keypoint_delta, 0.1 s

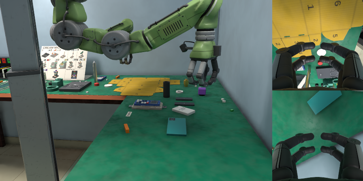R 215 198 737, 0 100 0, 70 0 72, 14, tips 18 -15 130, 18 15 130, -18 14 130, -18 -14 130. L -79 245 1539, -8 100 2, -31 -1 -95, 10, tips 18 13 131, 18 -13 131, -18 -13 131, -18 12 130. Base. Camera 398, -1 27 96, 100 3 0

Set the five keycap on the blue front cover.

R500500500497500496503500503t500499500i500500500m500500500r500500500 L454488544502499501488499495t500500500i500500500m500500500r500500500 B500500500
